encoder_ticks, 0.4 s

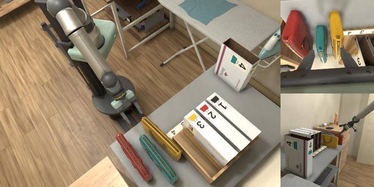R joints 67 33 23 107 -16 4 -1, 485 -452 187, 53 -36 -77, 56 83 0, 65. Torso joints 546. Base. Camera 762 -809 1142, -26 44 -86, 95 29 -13
2806,2422,2307,3269,1862,2088,2033,65,546,0,0,2048

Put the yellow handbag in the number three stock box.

2794,2390,2310,3359,1861,2064,2029,65,546,0,0,2048
